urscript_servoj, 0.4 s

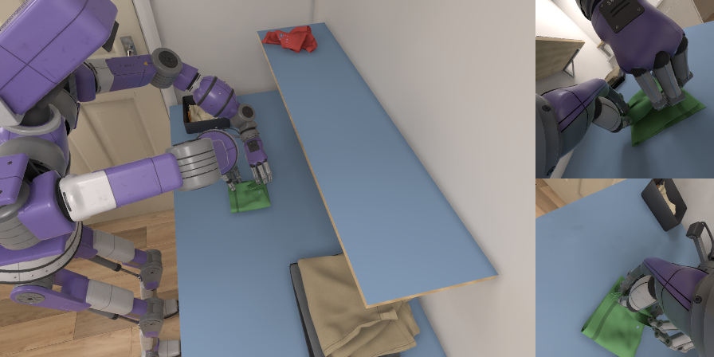R joints 113 -7 -131 79 85 -31 -3, 444 120 797, 21 -33 -92, -1 94 -34, 3, tips 17 43 123, 23 56 123, 4 65 125, -12 68 122. L joints 95 38 -114 61 -6 44 55, 541 130 797, 18 -33 -93, -1 94 -34, 1, tips 17 -44 123, 24 -55 124, 4 -64 125, -12 -68 122. Torso joints 452. Base. Camera 416 -625 1700, 13 64 -76, 97 -23 -3
servoj([1.9770, -0.1249, -2.2870, 1.3832, 1.4917, -0.5496, -0.0492]) # right
rq_move(247) # right
set_thumb([0.017, 0.043, 0.123]) # right
set_index([0.023, 0.056, 0.123]) # right
set_middle([0.004, 0.065, 0.125]) # right
set_ring([-0.012, 0.068, 0.122]) # right
servoj([1.6510, 0.6655, -1.9886, 1.0680, -0.1080, 0.7761, 0.9623]) # left
rq_move(253) # left
set_thumb([0.017, -0.044, 0.123]) # left
set_index([0.024, -0.055, 0.124]) # left
set_middle([0.004, -0.064, 0.125]) # left
set_ring([-0.012, -0.068, 0.122]) # left
set_torso([0.452])
set_base([0.000, 0.000, 0.0000])

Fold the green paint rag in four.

servoj([1.8997, -0.1399, -2.2353, 1.3123, 1.4495, -0.6180, -0.0789]) # right
rq_move(255) # right
set_thumb([0.021, 0.061, 0.114]) # right
set_index([0.021, 0.042, 0.116]) # right
servoj([1.5977, 0.6501, -1.9571, 0.9893, -0.0868, 0.8310, 0.9111]) # left
rq_move(255) # left
set_thumb([0.019, -0.053, 0.119]) # left
set_index([0.021, -0.043, 0.119]) # left
